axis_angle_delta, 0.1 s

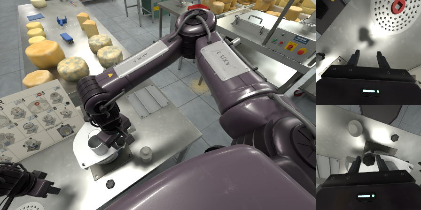R 388 -38 182, 0 0 -100, -36 93 0, 47. L 407 278 81, 0 0 -100, 69 73 0, 52. Base. Camera 119 -40 709, 51 -34 -79, -55 -84 0

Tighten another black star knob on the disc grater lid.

right position: 0.0 0.1 0.0; rotation: 0.22 -0.02 0.98 0.3
left position: 0.0 0.0 0.0
base: 0.0 0.0 0.0
